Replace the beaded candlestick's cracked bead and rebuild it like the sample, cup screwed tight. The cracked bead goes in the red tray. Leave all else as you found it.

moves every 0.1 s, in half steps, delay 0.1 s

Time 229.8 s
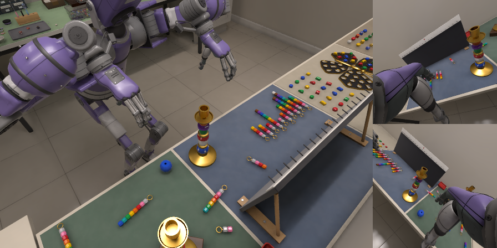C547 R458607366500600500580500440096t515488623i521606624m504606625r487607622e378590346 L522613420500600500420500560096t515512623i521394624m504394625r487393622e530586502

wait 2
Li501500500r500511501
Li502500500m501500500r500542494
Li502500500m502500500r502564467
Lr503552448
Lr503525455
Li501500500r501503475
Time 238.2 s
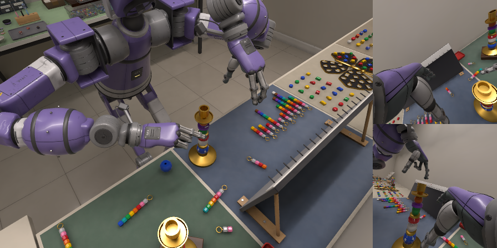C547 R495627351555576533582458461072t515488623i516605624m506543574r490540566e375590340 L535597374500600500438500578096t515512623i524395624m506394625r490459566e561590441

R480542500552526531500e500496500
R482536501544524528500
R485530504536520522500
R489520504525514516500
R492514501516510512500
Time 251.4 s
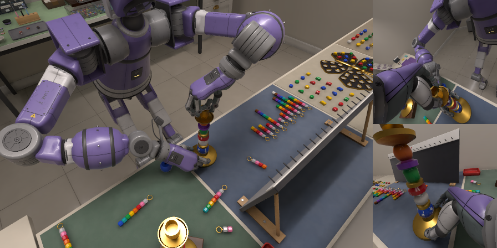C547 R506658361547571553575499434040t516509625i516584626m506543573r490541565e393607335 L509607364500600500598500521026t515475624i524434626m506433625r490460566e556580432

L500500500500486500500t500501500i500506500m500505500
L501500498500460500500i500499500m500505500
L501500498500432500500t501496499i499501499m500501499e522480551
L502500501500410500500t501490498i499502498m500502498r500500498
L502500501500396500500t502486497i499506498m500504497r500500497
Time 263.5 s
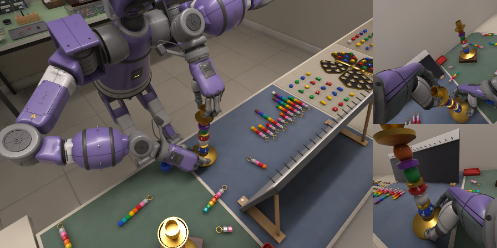C547 R506658361547571553575499434040t515509625i516585626m506543573r490541565e394607335 L510607364499600500429499571021t514472624i524437625m507435625r490459557e546551432

L500500500501392498500
L500500500501390498500e431488435
L499500502501390498500t502490498r500499499
L499500502501398498500e436488455
L500500500503412500500e444484469
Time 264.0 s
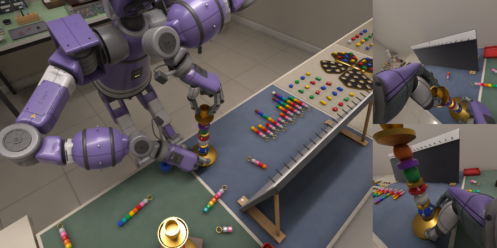C547 R506658361547571553576499434041t515509625i516585626m506543573r490541565e394607335 L510606364500600499401500489021t515472624i524437625m507435625r490458556e532548418

L500500500500444500500
L500500500500478500500
hold
L500500500500500500500
hold
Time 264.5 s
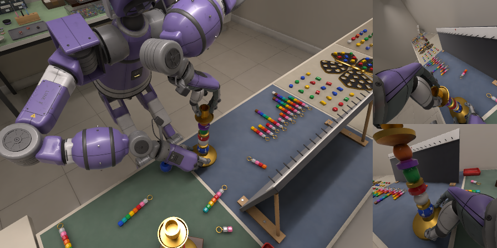C547 R506658361547571553576499434041t515508625i516584626m506543573r490541565e394607335 L510606364500600500415500448021t515473624i524437625m507435625r490457556e525547413

Lt501492498i499505498m499504498
L500500500500506500500t501496499i499502499m500502499
L500500500500514500500t500501500i500499500m500499500
L500500500500538500500t500501500i500499500e510486517
L500500500500568500500t499502500i500498500m500498500
L500500500500592500500t500502500i500498500m500497500
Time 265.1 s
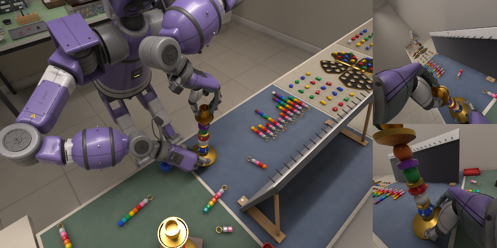C547 R506658361547571553576499434041t515508625i516584626m506543573r490541565e394607335 L510606364500600500406500466025t516474624i525435625m506434625r490457556e526545415

L501500498500602500500t500504500i500496500m500496500e552492554
L501500498500610500500t500503500
L500500500500608500500t500501500i500496500m500498500r500501504e579532561
L500500500499608502500m500499500r500502506
L500500500499608502500i499498500m500499500r500503507
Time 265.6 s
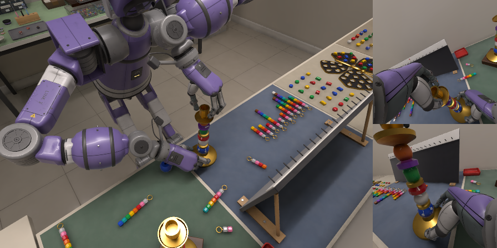C547 R506658361547571553575499434041t515509625i516585626m506543573r490541565e393607335 L509606364500600500425500566033t515477624i525429625m506430625r490459559e545549432

L502500501500608500500r500501506
L502500501500608500500r500500504e555552568
L503502500502608501500
L501500498502604501500r500500501
L502502497500602503500r500500501
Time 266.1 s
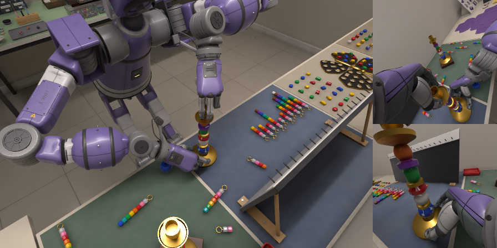C547 R506658361547571553575499434041t515509625i516585626m506543573r490541565e393607335 L509606365501600501513499599033t515477624i524429625m506429625r490460565e559563447

L502500497499600502500e516568489
L501500498500602500500
L501502498502606501500
L501502498502604501500
L498502499500598500500
